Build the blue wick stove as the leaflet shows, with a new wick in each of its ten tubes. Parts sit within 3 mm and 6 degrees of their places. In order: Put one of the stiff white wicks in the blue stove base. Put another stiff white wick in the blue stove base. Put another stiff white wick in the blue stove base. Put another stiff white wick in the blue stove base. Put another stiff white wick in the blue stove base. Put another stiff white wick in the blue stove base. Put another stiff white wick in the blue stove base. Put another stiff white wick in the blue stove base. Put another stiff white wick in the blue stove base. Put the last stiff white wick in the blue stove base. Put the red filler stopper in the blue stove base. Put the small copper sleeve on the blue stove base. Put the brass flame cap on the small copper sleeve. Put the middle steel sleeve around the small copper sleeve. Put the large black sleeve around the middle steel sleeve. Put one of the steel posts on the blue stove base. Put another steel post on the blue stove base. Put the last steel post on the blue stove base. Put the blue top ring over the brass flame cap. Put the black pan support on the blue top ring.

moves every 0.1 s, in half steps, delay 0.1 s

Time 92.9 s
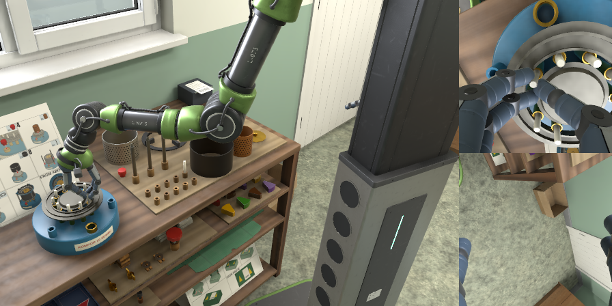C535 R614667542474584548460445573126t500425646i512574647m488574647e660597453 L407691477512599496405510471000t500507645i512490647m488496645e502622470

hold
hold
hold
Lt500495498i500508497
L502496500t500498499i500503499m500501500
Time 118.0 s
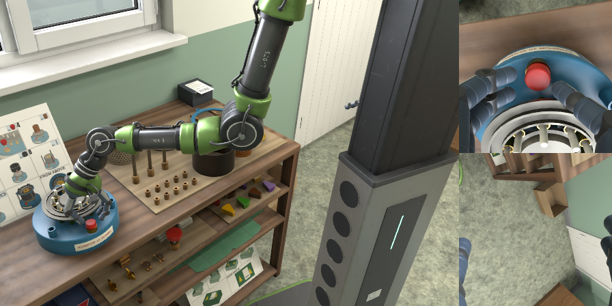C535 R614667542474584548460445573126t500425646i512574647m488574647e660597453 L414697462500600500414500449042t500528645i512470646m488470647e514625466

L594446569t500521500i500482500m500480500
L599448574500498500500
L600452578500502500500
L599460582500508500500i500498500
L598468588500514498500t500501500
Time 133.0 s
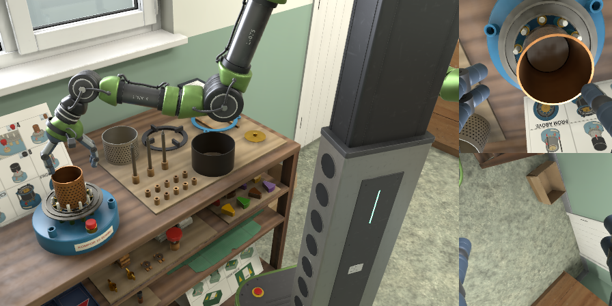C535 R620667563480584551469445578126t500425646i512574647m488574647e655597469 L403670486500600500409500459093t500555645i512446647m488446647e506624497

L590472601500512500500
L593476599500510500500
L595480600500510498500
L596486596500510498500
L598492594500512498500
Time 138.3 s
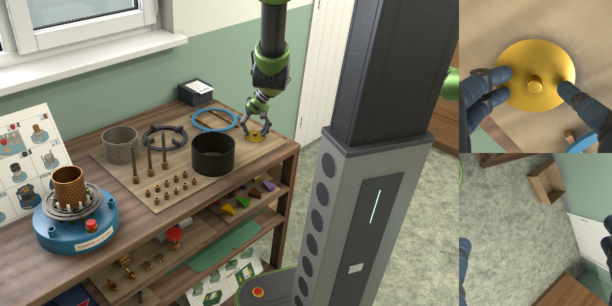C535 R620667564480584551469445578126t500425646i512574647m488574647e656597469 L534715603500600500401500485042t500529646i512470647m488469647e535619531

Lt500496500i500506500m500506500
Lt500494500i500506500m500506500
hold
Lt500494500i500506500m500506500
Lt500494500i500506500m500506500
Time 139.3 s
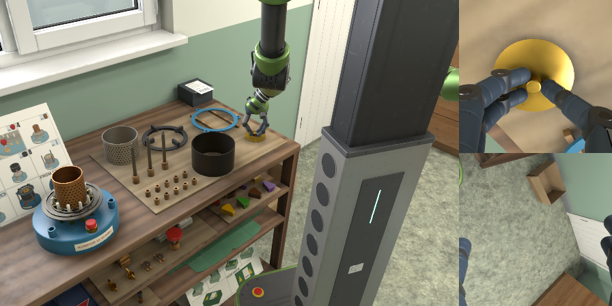C535 R620667563480584551469445578126t500425646i512574647m488574647e656597469 L534715603500600500401500485010t500513646i512487647m488486647e535619531

Lt500500499i500501499m500506499
Lm500506499
Lt500496499i500503499m500501499
Lt500492497i500506498m500503498
Lt500488495i500510497m500506497
Lt500486494i500512496m500508497
hold
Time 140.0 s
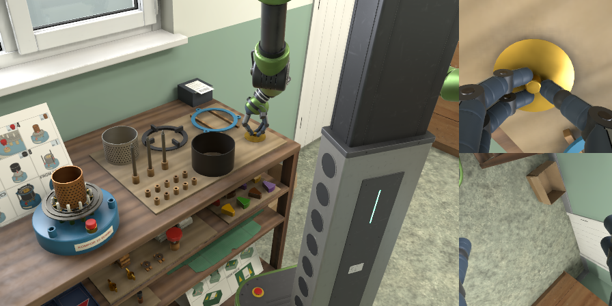C535 R620667563480584551469445578126t500425646i512574647m488574647e656597469 L534715603500600500401500485004t500512645i512489646m488493646e535619531

L497494495
L494478492
L480460481
L461440466
L443428447
L432418436
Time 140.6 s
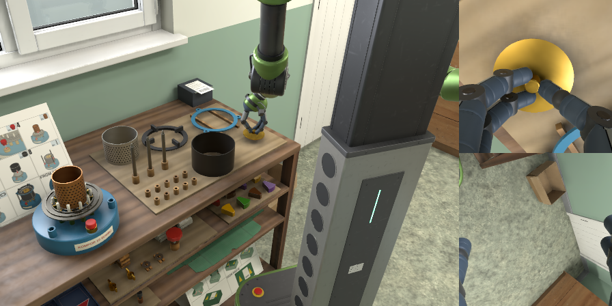C535 R620667564480584551469445578126t500425646i512574647m488574647e656597469 L531709601500600500401500485003t500511645i512488647m488494646e533622525

L425414430i500513495m500505498
L421412429
L419414426
L418418424
L415424421500498502500
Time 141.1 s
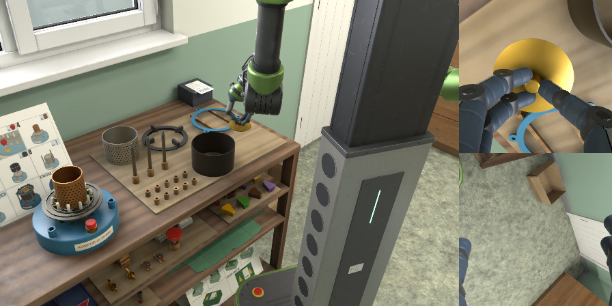C535 R620667563480584551469445578126t500425646i512574647m488574647e656597469 L516692587501600500401501485003t500511645i512488647m488494646e528626504

L413428419500496502500
L412434416
L410440414500494502500
L408446413500494502500
L406450413500492502500
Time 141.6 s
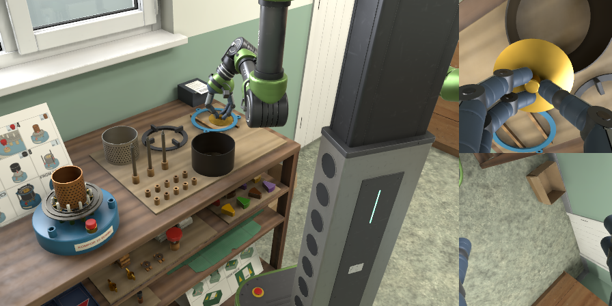C535 R620667563480584551469445578126t500425646i512574647m488574647e656597469 L497677570500600500401500483003t500511645i512488647m488494646e529625488

L405456410500492500500
L405460410500492500500
L403464408500492502500
L403468408498490501500
L401474408498490501500
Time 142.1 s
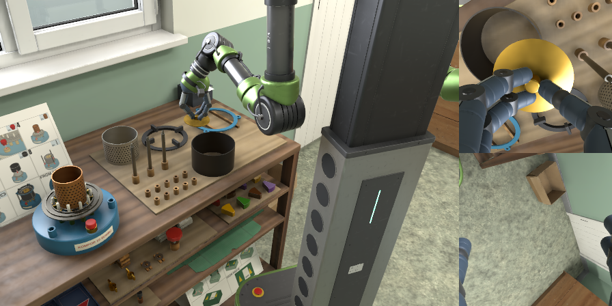C535 R620667563480584551469445578126t500425646i512574647m488574647e656597469 L477667551501600501402501478003t500511645i512488647m488494646e537624481

L401478408498490501500
L399480409500492502500t500489496i500514494m500504498
L397482408500492502500
L397486410500492502500
L395492410
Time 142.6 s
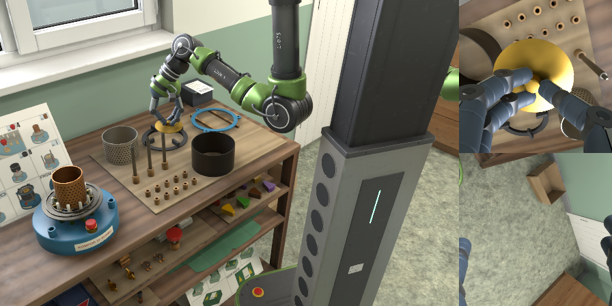C535 R620667563480584551469445578126t500425646i512574647m488574647e656597469 L457662531501600501404501471003t500511645i512488647m488494646e542624487

L395496410500494502500
L395498410500494502500
L395502410500494502500
L395506410
L395508410498496501500
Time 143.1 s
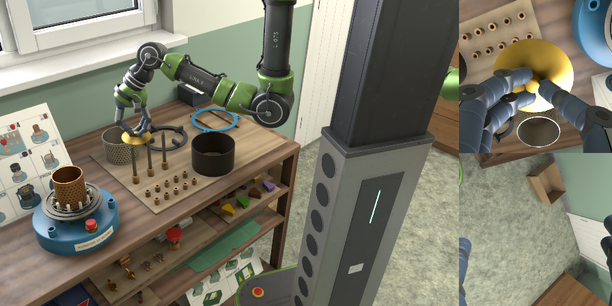C535 R620667563480584551469445578126t500425646i512574647m488574647e656597469 L435661512500600501406501467003t500511645i512488647m488494646e532626496

L394510412500494502500
L394512412
L394512412500494502500
L398512415500494502500
L401512418498490501500
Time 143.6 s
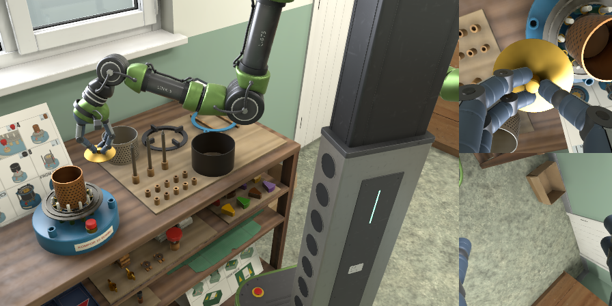C535 R620667563480584551469445578126t500425646i512574647m488574647e655597469 L410664491500600501407500463003t500511645i512488647m488494646e509624497

L416512430498490500500
L441512448500488502500
L466510469500490502500
hold
hold
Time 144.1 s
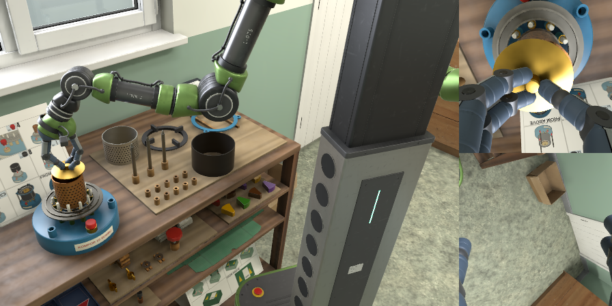C535 R620667563480584551469445578126t500425646i512574647m488574647e656597469 L396667479500600501410500457003t500511645i512488647m488494646e497621494

hold
hold
hold
Li500515493m500503499
hold
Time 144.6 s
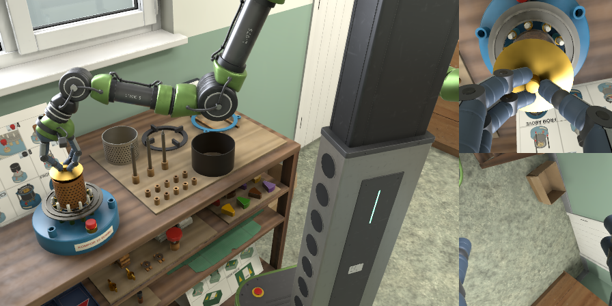C535 R620667563480584551469445578126t500425646i512574647m488574647e656597469 L396667478500600500410500456003t500511645i512488647m488494646e497621494

hold
L503496503
hold
hold
L504498501
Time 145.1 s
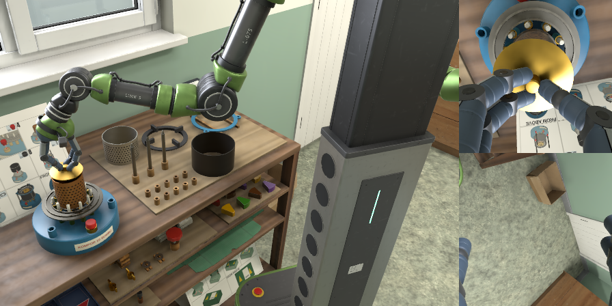C535 R620667563480584551469445578126t500425646i512574647m488574647e656597469 L396667478500600500410500456003t500511645i512489647m488494646e497621494

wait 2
L500500500501500496500
L498504500500500494500
L498506500
L500508500
L502508500
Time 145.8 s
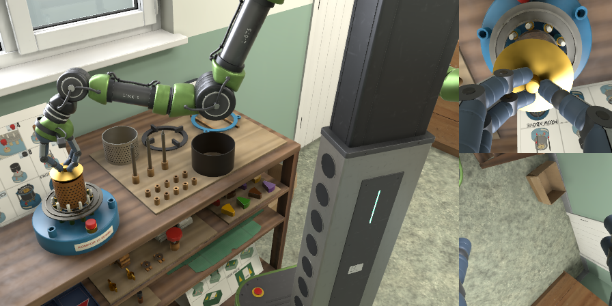C535 R620667563480584551469445578126t500425646i512574647m488574647e656597469 L395668478502600500410502456003t500511645i512489647m488494646e495620494

L502508500
L502508499
L502508499
hold
L502502500
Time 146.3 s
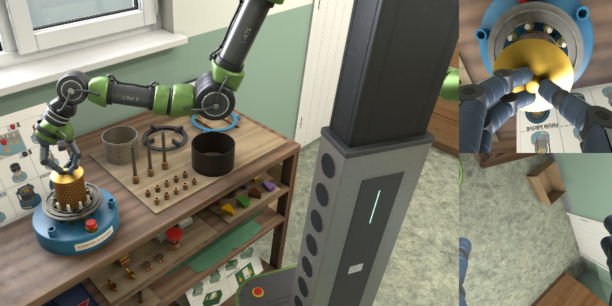C535 R620667563480584551469445578126t500425646i512574647m488574647e655597469 L395670478503600500410502456003t500511645i512489647m488494646e495620494

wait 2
Lt500495498i500509496m500498501
Lt500515504i500486504m500480506
Lt500558501i500450502m500440502
Lt500576492i500425491m500417489
L504508501500500498500t500570482i500430484m500426483
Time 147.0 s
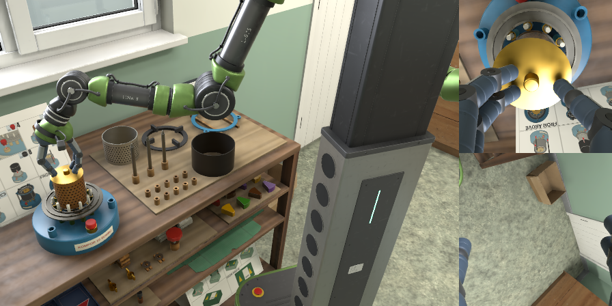C535 R620667563480584551469445578126t500425646i512574647m488574647e656597469 L395670478502600500410502456063t500543651i512461652m488464652e495620494

Li500459484
Lt500523484i500478486m500480487
Li500487490m500489491
L504496501m500493494
L502492509t500490507i500507504m500507503
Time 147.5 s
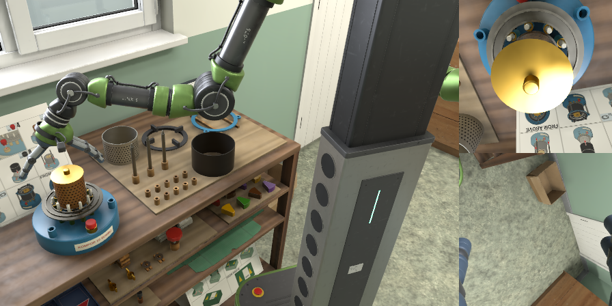C535 R620667563480584551469445578126t500425646i512574647m488574647e656597469 L395671478503600500410503456126t500601628i512401631m488400631e495620494

L501488521t500487509i500512508m500513508
L501488548500502500500t500488509i500512508m500513509
L501492581500504500500t500491506i500510506m500512508
L502498608t500494504i500508505
L505504623500504500500t500494504i500507504m500506504
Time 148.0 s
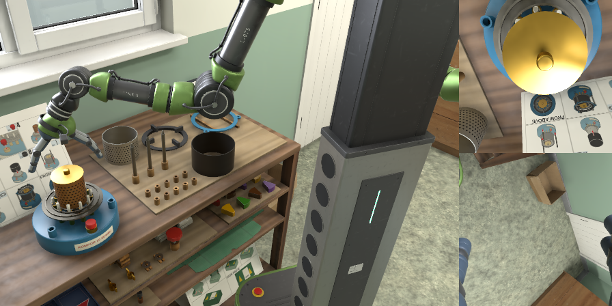C535 R620667563480584551469445578126t500425646i512574647m488574647e656597469 L395669489503600500410503457126t500586639i512415640m488416641e495620497

L511508629500502502500t500495503i500505503m500505503
L520514629t500499500i500501500m500501500
L529520625t500496502i500504502m500504502
L536526622501498502500t500498502i500502502m500501501
L538532621t500498501i500501501m500502501
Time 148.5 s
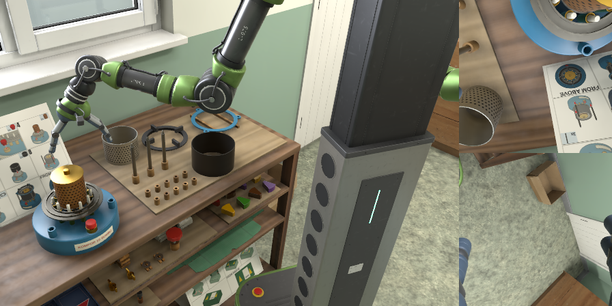C535 R620667563480584551469445578126t500425646i512574647m488574647e656597469 L398672514502600499409502458126t500581642i512420643m488421643e497621503

L538536621502496500500t500492503i500506502m500506502
L536538620t500499500i500501500m500500501
L532540619t500502500m500498500
L530540619500500502500t500504499
L530540619
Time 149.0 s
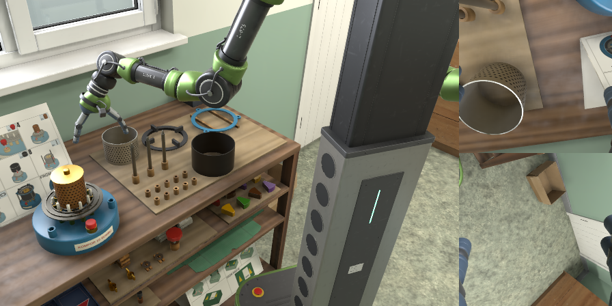C535 R620667563480584551469445578126t500425646i512574647m488574647e656597469 L405681539502600500410501456126t500579643i512422644m488421644e498620510

L531540617501500502500i500499500
L528538612
L524536595
L519530573
L514520545
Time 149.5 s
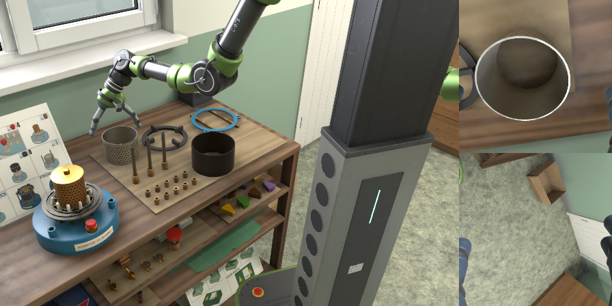C535 R620667564480584551469445578126t500425646i512574647m488574647e656597469 L410690564500600500410500456126t500580643i512421644m488421644e494616522

hold
L502502507
hold
hold
L502498499
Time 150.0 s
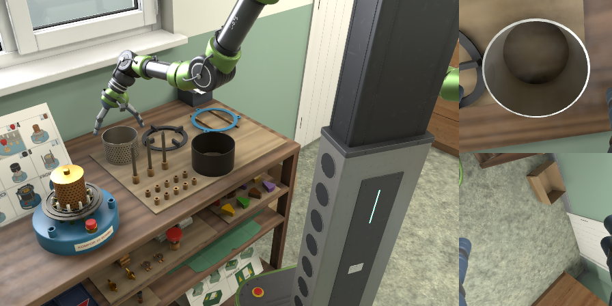C535 R620667563480584551469445578126t500425646i512574647m488574647e656597469 L411691567501600500410501456126t500580643i512421644m488421644e493616523

hold
hold
hold
L503498497
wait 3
L500516500
L498534500500500502500
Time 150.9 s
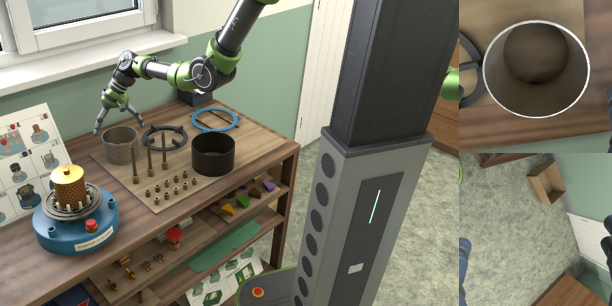C535 R620667563480584551469445578126t500425646i512574647m488574647e656597469 L411691566501600500410501456126t500580643i512421644m488421644e494616523

L498546500
L500544500
L502528500
L502512499
hold
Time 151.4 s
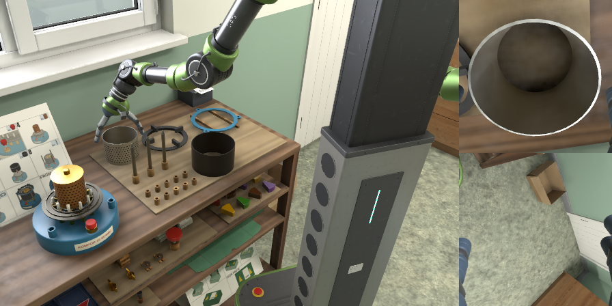C535 R620667563480584551469445578126t500425646i512574647m488574647e656597469 L411699567500600500410500456126t500580643i512421644m488421644e491614525

hold
hold
hold
Lt500493503i500505503m500508503
hold
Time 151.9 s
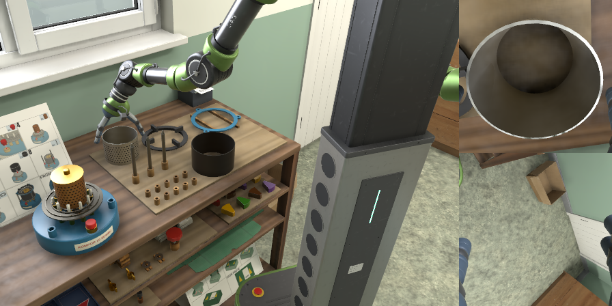C535 R620667563480584551469445578126t500425646i512574647m488574647e656597469 L411700566500600500410500456126t500580643i512421644m488421644e491614525

Lt500494502i500505503m500507502
Lt500494500i500506501m500505500
Li500506501m500504500
Lt500496500i500505500m500504500
Lt500501500i500504500m500502500
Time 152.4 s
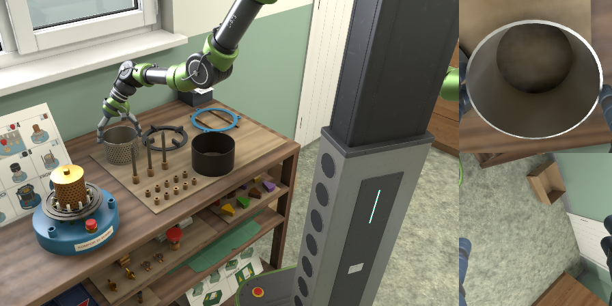C535 R620667563480584551469445578126t500425646i512574647m488574647e656597469 L411700566500600500410500456122t500570645i512431647m488431647e491614525

Li500504499m500499500
Lt500492502i500503501m500504501
Lt500478504i500510503m500514503
Lt500467504i500520505m500523504
Lt500467503i500525505m500526504
L502488499t500468502i500527504m500528503
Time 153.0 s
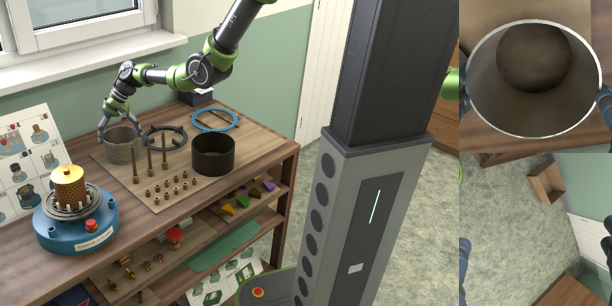C535 R620667563480584551469445578126t500425646i512574647m488574647e656597469 L411700566500600500410500456117t500566646i512432647m488432647e491614525

L502470499
L499444489500498500500i500528504
L496416476
L491398452
L486390431500498500500
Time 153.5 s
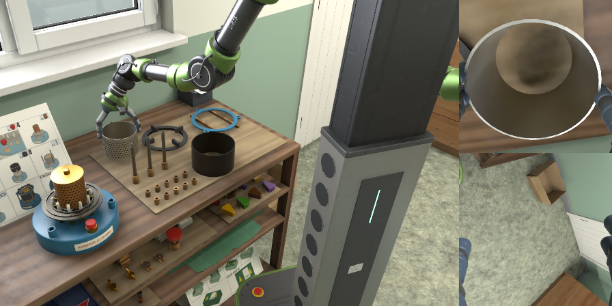C535 R620667564480584551469445578126t500425646i512574647m488574647e656597469 L410692565500600500410500456116t500565646i512432647m488432647e493616523

L481392411
L478398400
L478406391500498500500
L476410389
L477412387498498500500
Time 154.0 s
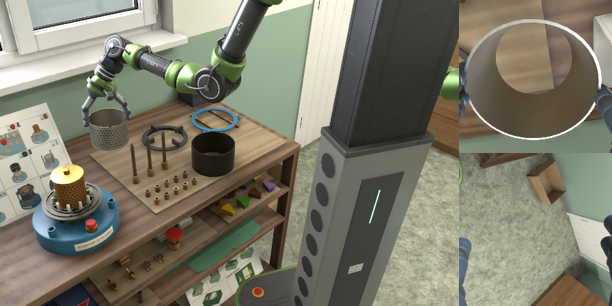C535 R620667563480584551469445578126t500425646i512574647m488574647e656597469 L406671547500600500411500455116t500565646i512432647m488432647e498620514

L475414387
L477416385
L478418383
L478424379
L480436373
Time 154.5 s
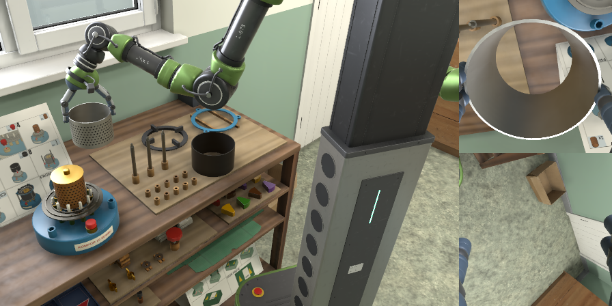C535 R620667563480584551469445578126t500425646i512574647m488574647e656597469 L401653523500600500411500454116t500565646i512432647m488432647e496620507

L481456368500498500500
L485478362
L489500363
L494518367500498502500
L497528386498496501500
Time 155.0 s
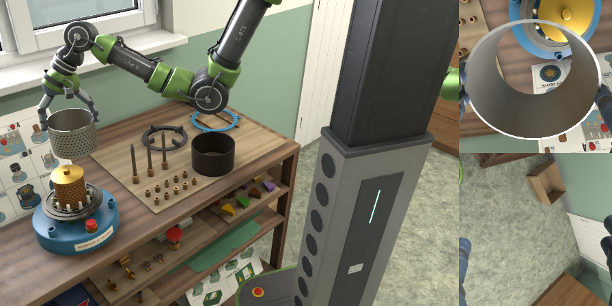C535 R620667563480584551469445578126t500425646i512574647m488574647e656597469 L397645495500600500412501453116t500565646i512432647m488432647e493619499

L498530415
L500522449498496500500
L500512475
Lt500470503m500529504
hold
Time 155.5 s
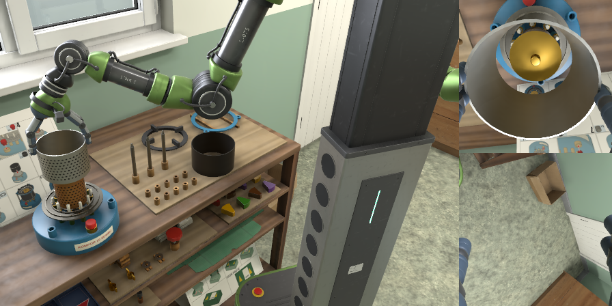C535 R620667563480584551469445578126t500425646i512574647m488574647e655597469 L396650478500600500413500451116t500565646i512432647m488432647e494620494

hold
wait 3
L503496503
hold
hold
hold
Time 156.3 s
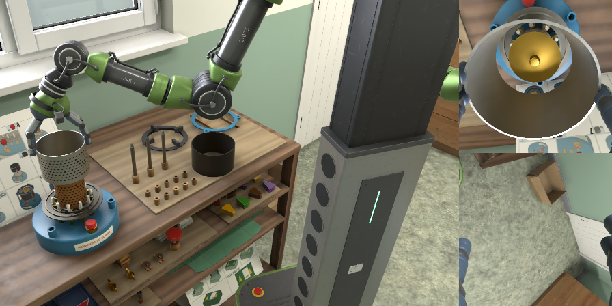C535 R620667563480584551469445578126t500425646i512574647m488574647e655597469 L396650478500600500413500451116t500565646i512432647m488432647e494620494

L502498500
hold
L500502500
L500526500
L498552500498500500500
L500574500
L502582500
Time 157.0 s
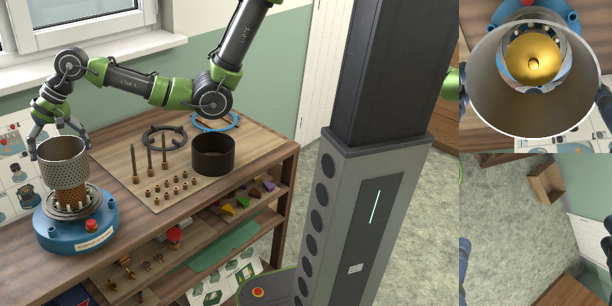C535 R620667563480584551469445578126t500425646i512574647m488574647e656597469 L395656478501600499413500451116t500565646i512432647m488432647e494620494

L502586500498500500500
L504582501
L502562500
L504540501
L502520500
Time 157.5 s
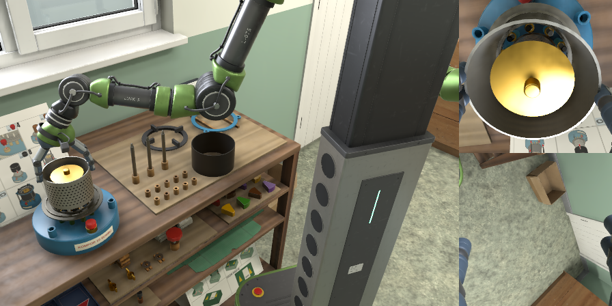C535 R620667563480584551469445578126t500425646i512574647m488574647e655597469 L395673478501600498413500451116t500565646i512432647m488432647e496621495

L502512500
L502510500
L502512500
hold
hold
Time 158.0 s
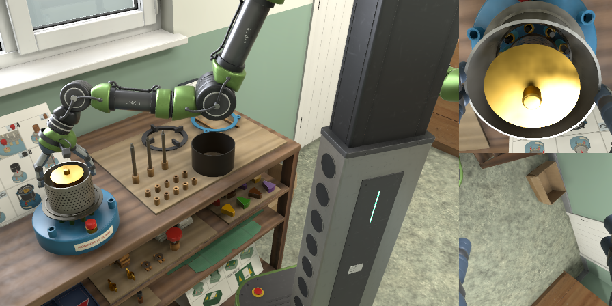C535 R620667563480584551469445578126t500425646i512574647m488574647e656597469 L395676478501600498413500451116t500565646i512432647m488432647e496621495

hold
Lt500478503i500521504m500523504
L502498500t500493502i500507502m500507502
Lt500501500i500499500m500499500
L502494500t500502500i500498500m500498500
L501478502t500502500i500497500m500497500
L508462508t500503501i500496500m500496501
L532458529500498500500t500513497i500489495m500489496
L559468554500496500500t500520491i500482489m500483490
